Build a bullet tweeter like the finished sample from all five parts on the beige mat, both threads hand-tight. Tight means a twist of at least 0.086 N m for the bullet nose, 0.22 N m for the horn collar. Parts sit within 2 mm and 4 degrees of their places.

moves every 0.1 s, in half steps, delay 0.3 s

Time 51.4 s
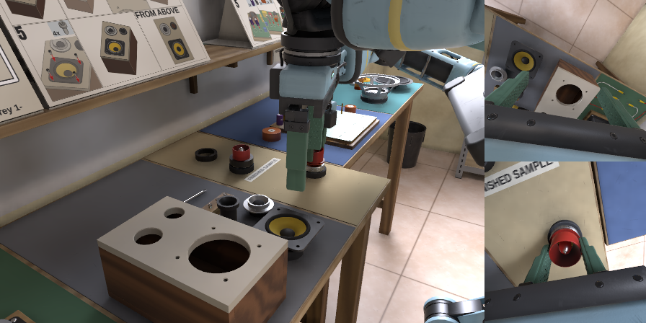C526 R544609474501600500563499578044e598550528 L520559363500600500468500405110e568512303

hold
R500502500500500500536
hold
hold
hold
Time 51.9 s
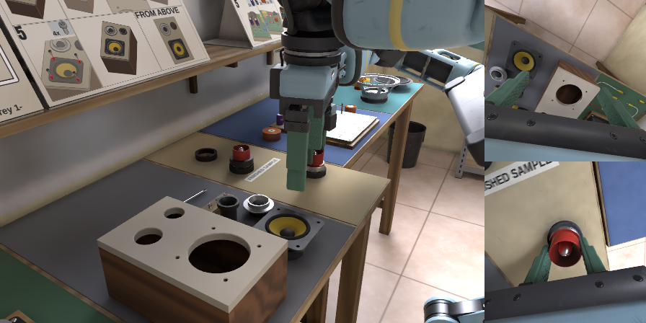C526 R544610473501600500563499578044e598551529 L520559363500600500468500405110e568512303

hold
hold
R500488500500484500500
R500466500500456500500
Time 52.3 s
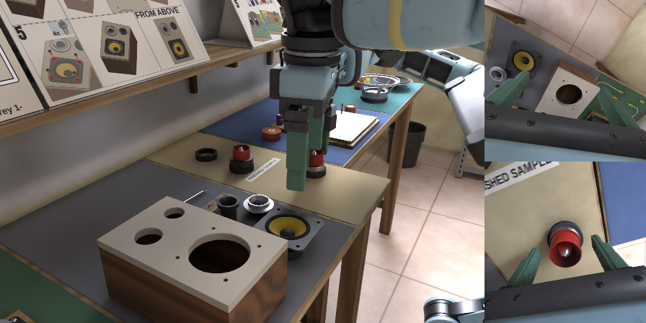C526 R544610473501600500563499578080e598551529 L520559363500600500468500405110e568512303

R487458506499434503500
R467464515501420509500
R451478521505414514500e496502498
R444490524508414516500e495500496
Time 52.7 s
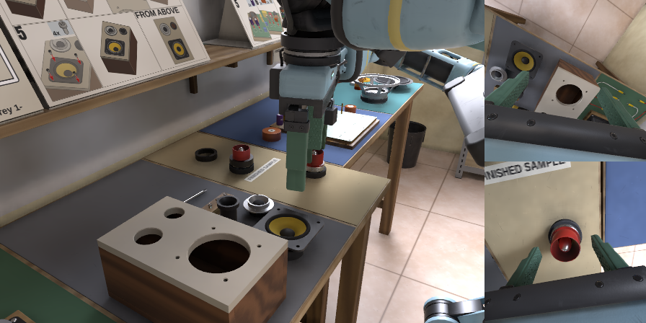C526 R544605474500600500544500590080e598550529 L520559363500600500468500405110e568512303

R441500523511414517500
R441504523513414515500
R441502523516416516500
R441500523518416517500
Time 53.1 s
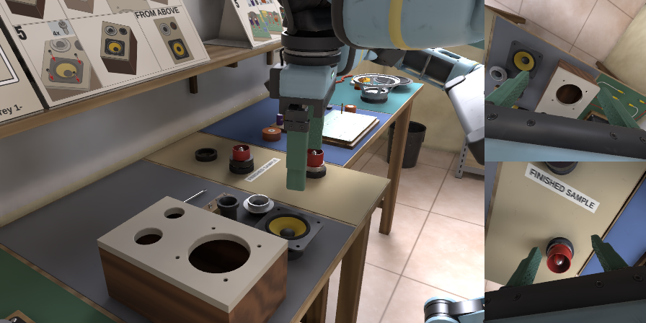C526 R533601478490599501481497598080e598550528 L520559363500600500468500405110e568511303

R441502523520414515500
R440500526523416516500e492508496
R442500525527418515500e494500494
R442500525530418516500
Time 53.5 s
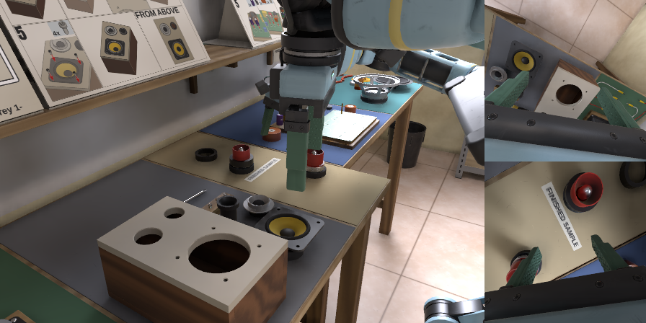C526 R520602483477597502427481566080e595553527 L520559363500600500468500405110e568512303

R442500522532418515500
R444502524533418514500
R442500525536420514500
R444502524539424515500
